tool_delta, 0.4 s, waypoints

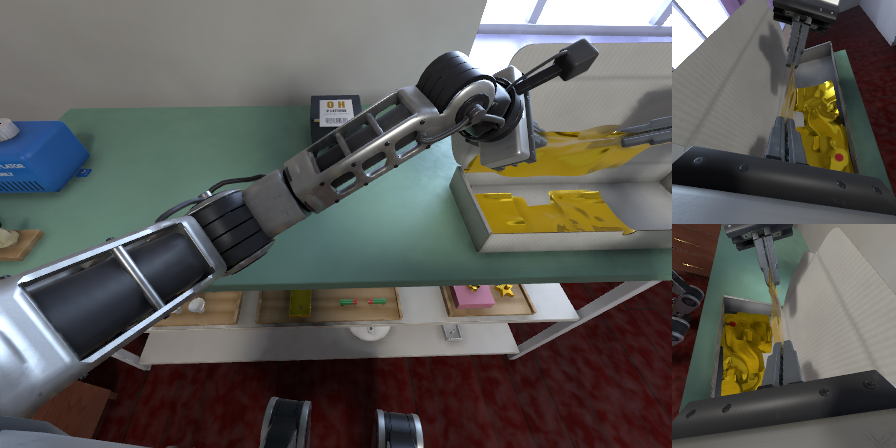R 437 236 361, -77 54 34, -2 -55 84, 2. L 293 237 358, 82 47 33, 2 55 -84, 2. Base. Camera 404, 0 77 64, 100 0 0

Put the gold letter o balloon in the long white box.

R441469513509500509498 L473530554494501488499 B500500500
